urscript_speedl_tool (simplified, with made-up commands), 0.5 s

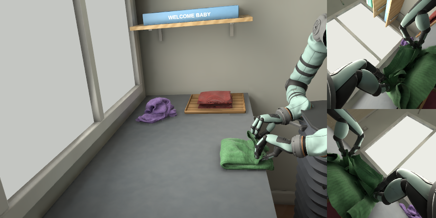R 291 465 970, -63 77 -10, -76 -64 -12, 0, tips 13 27 104, 17 37 104, 4 36 104. L 263 463 829, -55 77 33, 66 64 -40, 0, tips 13 -25 104, 18 -39 104, 5 -38 106. Base. Camera 1290, -3 32 95, 100 9 0

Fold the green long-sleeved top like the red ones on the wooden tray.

right: speedl(in_tool([0.000, -0.003, 0.006, -0.02, 0.00, 0.00]), a=5)
right: rq_move(255)
right: set_thumb([0.000, 0.000, 0.000])
right: set_index([0.000, 0.000, 0.000])
right: set_middle([0.000, 0.000, 0.000])
left: speedl(in_tool([-0.002, 0.003, 0.004, 0.01, 0.00, 0.00]), a=5)
left: rq_move(255)
left: set_thumb([0.000, 0.000, 0.000])
left: set_index([0.000, 0.000, 0.000])
left: set_middle([0.000, 0.000, 0.000])
set_base([0.000, 0.000, 0.000])
